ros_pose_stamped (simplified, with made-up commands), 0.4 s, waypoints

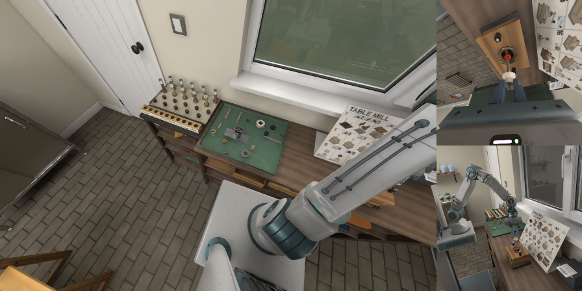R 403 -433 195, -15 -43 -89, 94 -33 0, 17. Base. Camera -14 174 755, 47 18 -87, 35 -94 0
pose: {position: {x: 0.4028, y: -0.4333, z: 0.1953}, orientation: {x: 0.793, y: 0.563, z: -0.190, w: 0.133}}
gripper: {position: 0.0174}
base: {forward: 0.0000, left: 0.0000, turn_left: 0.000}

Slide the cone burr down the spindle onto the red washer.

pose: {position: {x: 0.4029, y: -0.4333, z: 0.1406}, orientation: {x: 0.790, y: 0.568, z: -0.189, w: 0.135}}
gripper: {position: 0.0000}
